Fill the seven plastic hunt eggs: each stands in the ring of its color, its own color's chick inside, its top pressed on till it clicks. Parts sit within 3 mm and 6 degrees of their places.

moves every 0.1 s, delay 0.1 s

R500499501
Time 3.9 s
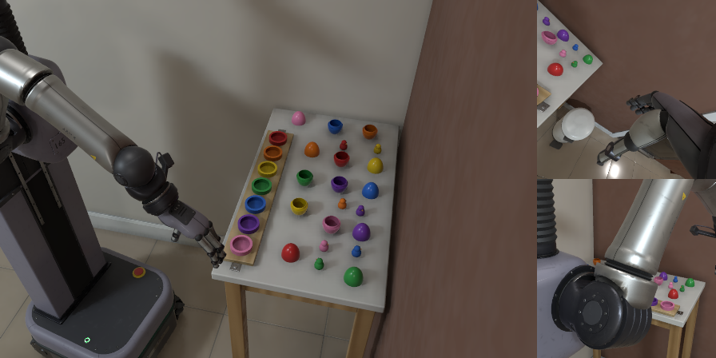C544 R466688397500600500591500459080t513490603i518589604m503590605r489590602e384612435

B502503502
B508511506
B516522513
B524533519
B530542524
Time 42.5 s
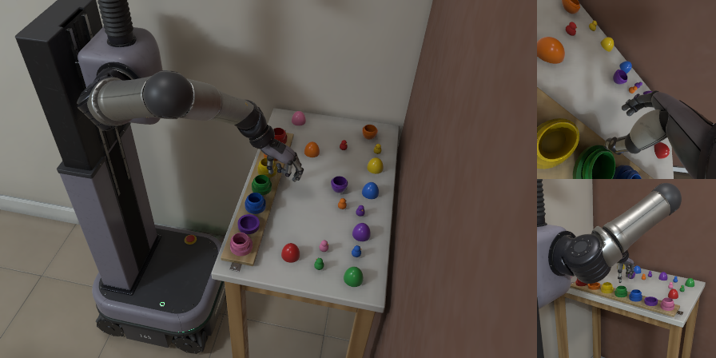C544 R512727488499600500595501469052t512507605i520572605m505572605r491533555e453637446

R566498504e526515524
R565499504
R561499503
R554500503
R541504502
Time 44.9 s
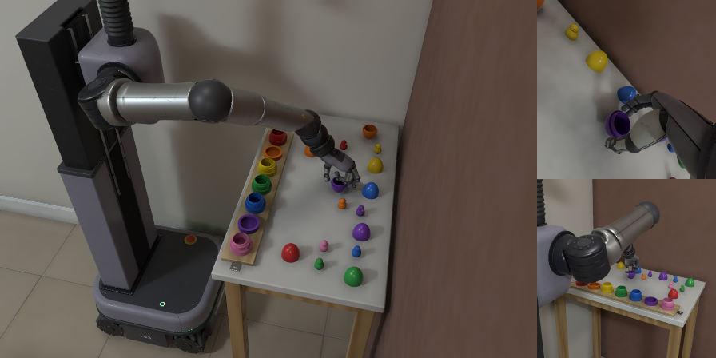C544 R547736489500600500595500469045t512510605i520567605m505568605r491533555e470652462

R499499500t500501500i499500500m500500499
R497488500t501506499i499499500m500499499r500500499
R493476497t501511498i499498499m500497498r500500497
R479469489t501512498i500495499m500495499
R463471479500499500500t501512498i500492499m500492499e472470468
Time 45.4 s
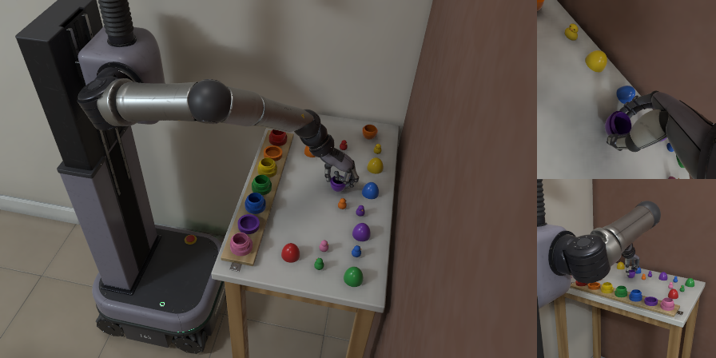C544 R546734489500600500595500469038t513513605i520563606m505564605r491534554e469651461

R448480470500498500500m500492498r500500498e464472458
R441489466t500511498i499493499r500500498e458478453
R437495465500498500500t500512498r500500498
R436498465500498500500m500494499r500500498
R435499465500497501500
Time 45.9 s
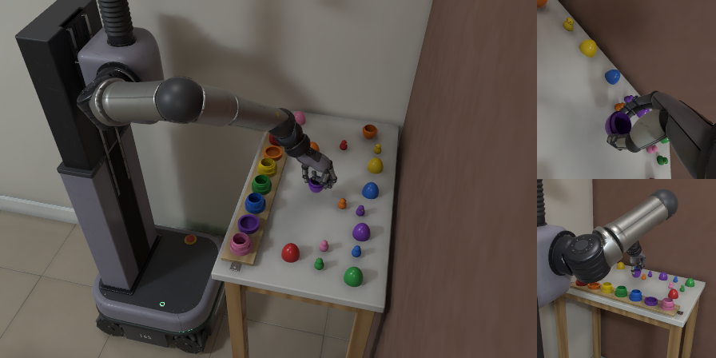C544 R528727478501600500596500471036t513513605i520561605m505562605r491534551e456641446

R435500464r500501498
R435500464500498501500
R437500465500498501500
R441500468500497500500r500501499
R448501473
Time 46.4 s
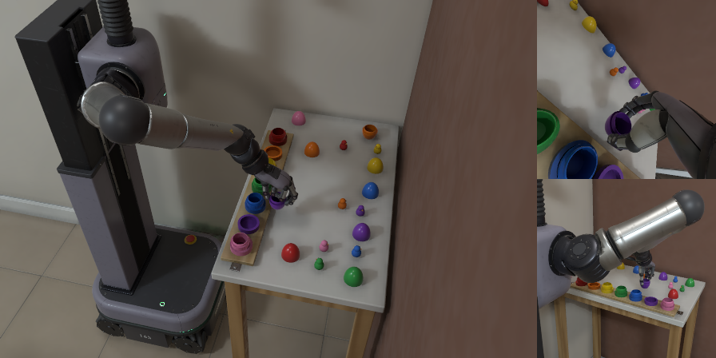C544 R503726463500600500596500473036t512514604i520561605m506562606r491534549e432640429

R459505480500497501500
R471508487r500501499
R483507493500498501500
hold
hold
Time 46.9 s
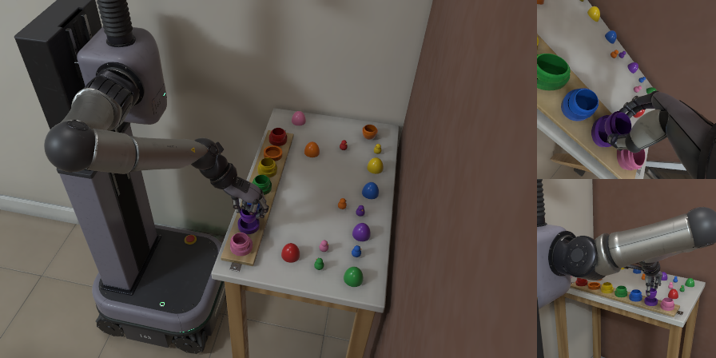C544 R487728455500600500597500477036t512514604i520561605m506562606r491536547e412647421

hold
R500500501
hold
R501501501
R502506501
R502511501
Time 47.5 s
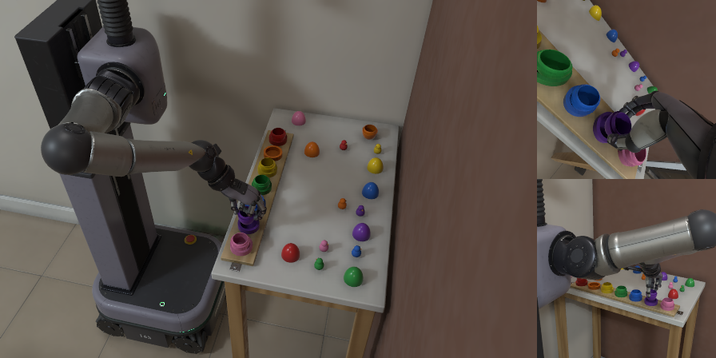C544 R487729454500600500597500477036t512514604i520561605m506562606r491536547e411648420

R502513501
R501512501t501509499i500496499m500495499
R501507501t500503500i500499500m500498500
R501504501t500499500i500501500m500501500
Rt500498500i500502500m500502500
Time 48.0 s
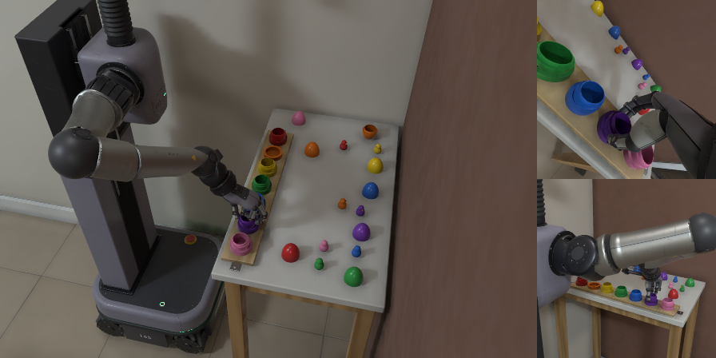C544 R487733454500600500597500477037t512513605i520562606m506563606r491536547e413650420

R500501501t500497500i500503500m500503500
Rt500496500i500504500m500504500
Ri500506500m500505500r500499504
Rt500499500i500504500r500498505
Rt500501500r500498506
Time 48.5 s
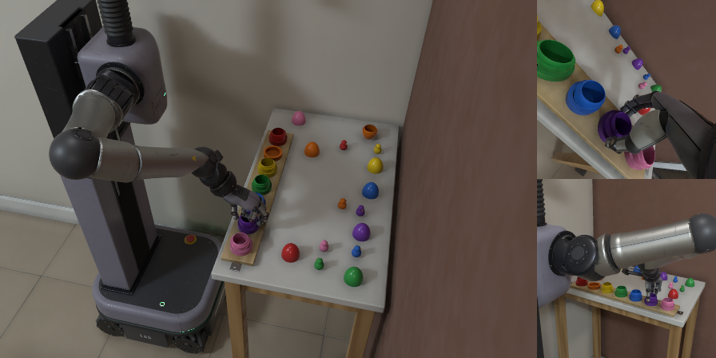C544 R487733454500600500597500477047t512508605i520568606m506568606r491535549e413650420

Rr500499504
Rr500500503
R501499501r500500502
hold
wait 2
R500486501t500498500i500503500m500502500
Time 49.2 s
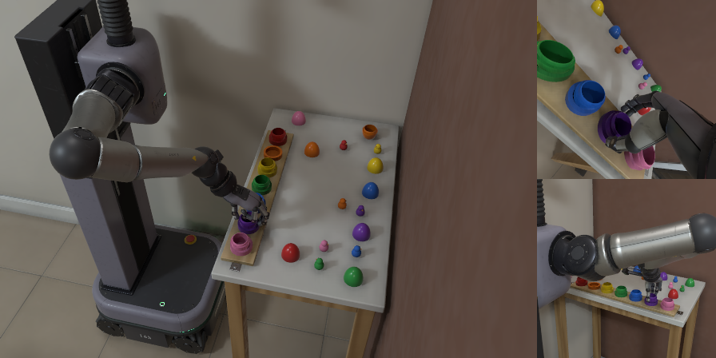C544 R487733455500600500597500477047t512509605i520569606m506570606r491534555e414650420

R503474500
R519471495t500498500
R538478489
R556488483
R567495481t500504500i499496500m500495500
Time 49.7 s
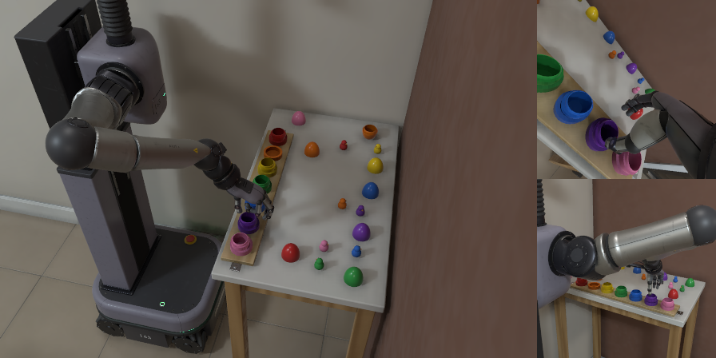C544 R492726453500600500597500477051t512508605i520572606m506571606r491534555e414645422

R570498481t500512500i499489500m500487500
R571498481i500488500
R571498481t500511500i500489500m500494500
R572498481t500504500m500495500e552511524
R572498480t500503500e549522521
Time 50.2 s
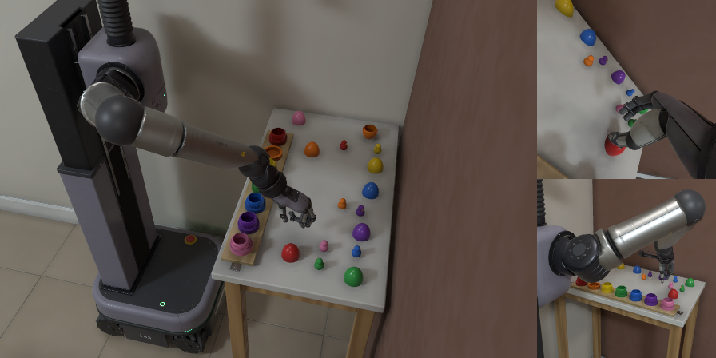C544 R518725445499600500597501477028t512519605i520560606m506560606r491534555e436639431

R571499480t501503499i500497499m499495499e545533518
R565501481t500502500i500499500m500499500e540539516
R556505483t500501500
R540511487i500501500m500501500
R526515491
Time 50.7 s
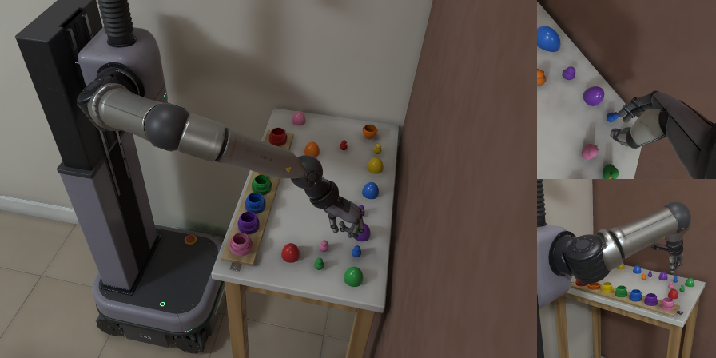C544 R545725437499600501597501477021t513522605i520556605m506556606r491534555e454651438

R513513495
R506507498499500499500
hold
hold
hold
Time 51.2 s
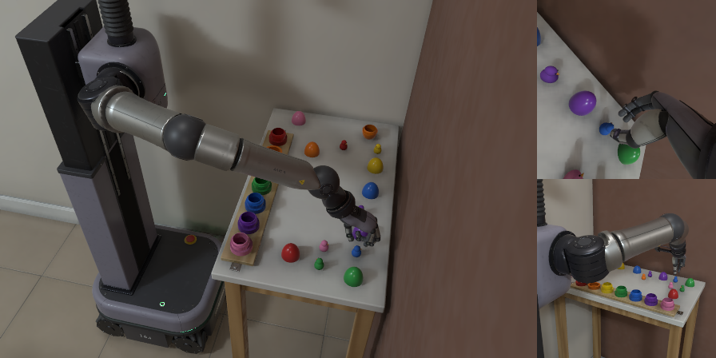C544 R552730435500600500597500477022t513522605i520557605m505557605r491534555e459658442

hold
hold
R498499501
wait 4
R499509501
R499519501
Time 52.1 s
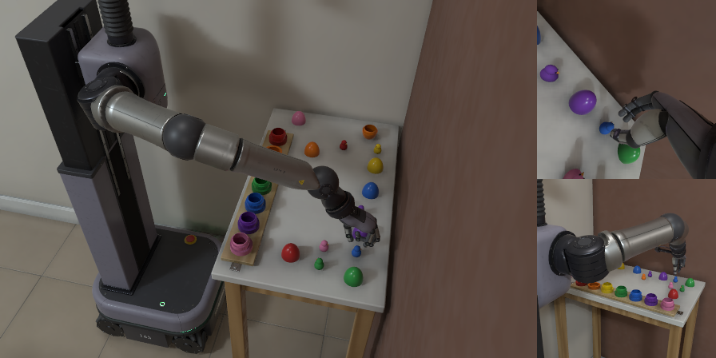C544 R552730434500600500597500477022t513522605i520557605m505557605r491534555e459658441

R499523501
R500519501t500505500i500496500m500495500
R500511501t500506500
R499505501i500496500m500494500
R499502501t500505500i500495500m500494500
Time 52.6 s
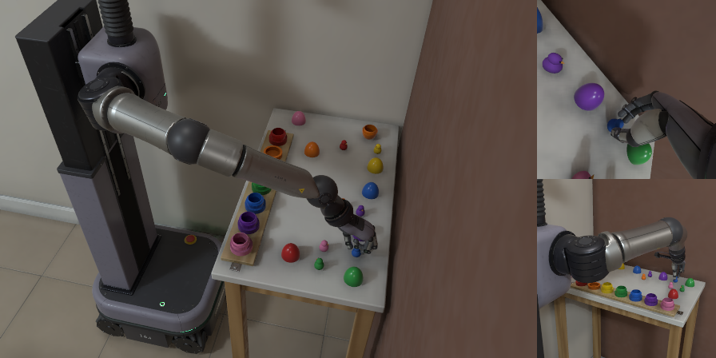C544 R552737434500600500597500477015t513525605i520554605m505553606r491534555e461662442

R499498501t500505500m500494500
R498487502t500500499i500495500m500500499
R494473504t500504499i500499500m500497499
R482463512500497499500t501509497i499498499m500496498r500500499e480465488
R466461521500495499500t501511497i499498499m500495498r500500497e469455483
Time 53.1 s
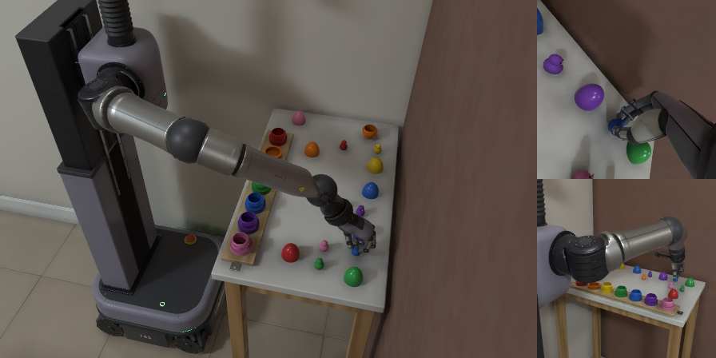C544 R551735435500600500597500477010t513527605i520550606m505550606r491534555e460660442

R450471530499492499500i499497499e462451483
R440483536499491499500t501510497i499495498m499494497e461454486
R435493539500491500500t501511497r500500498e461461488
R433498540500491500500t501512496i499494498m499493497r500500498e460472485
R433499541500491500500r500500498e458484481
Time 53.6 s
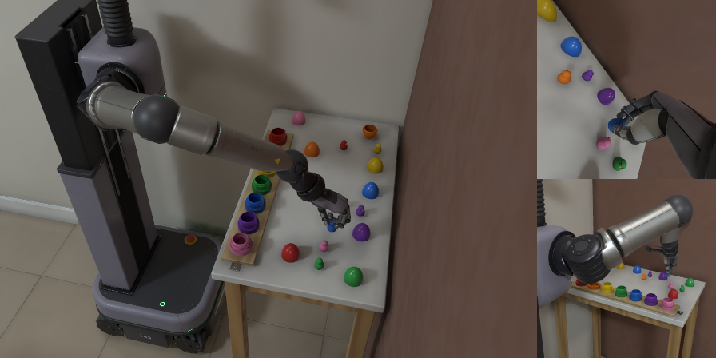C544 R534724445502600499599498486008t513529605i520550605m505549605r491534552e447642436

R433500541500491500500r500500498
R433500541500490499500r500501498
R434500541500490499500
R439499538500490499500
R446499534500491499500t500511496r500501498
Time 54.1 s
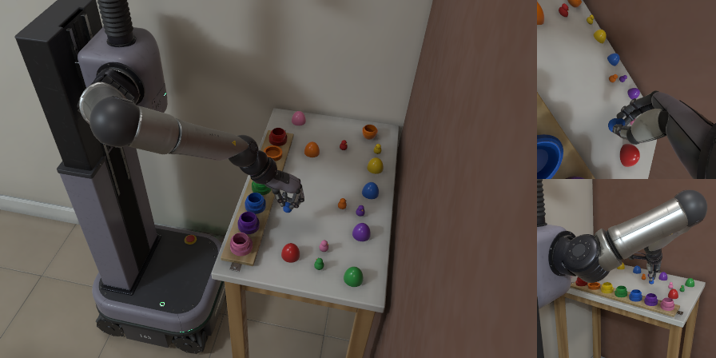C544 R508724460503600499600497499008t513529604i520550605m504549606r491535549e430640428

R457499528500491500500
R467500521500491500500
R480500514t500508498i499496499m501495498r500501499
Rr500501500
hold
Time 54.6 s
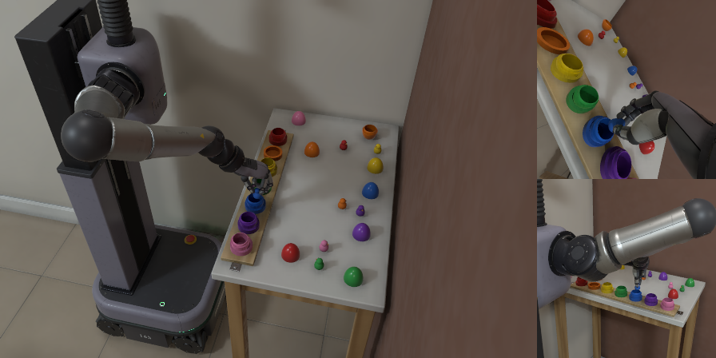C544 R492724470504600499599496510008t513529604i520550605m505549606r491536547e419643423

hold
hold
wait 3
R501500500
hold
hold
